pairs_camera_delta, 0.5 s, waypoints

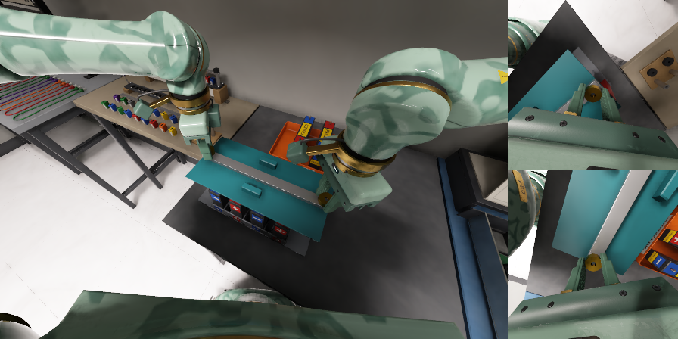R 143 58 338, 0 60 80, -19 -79 59, 27. L -115 -49 418, 0 60 80, -14 -79 59, 28. Base. Head 4 53. Camera 453, 0 -60 -80

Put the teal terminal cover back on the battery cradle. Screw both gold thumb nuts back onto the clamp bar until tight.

R: position x=+2 y=+0 z=+0 rotation rx=-0.1 ry=+37.5 rz=+50.0 grip=-27 | L: position x=+2 y=-1 z=-1 rotation rx=+0.1 ry=+38.0 rz=+50.8 grip=-28 | base forward=+0 left=+0 turn_left=+0.0
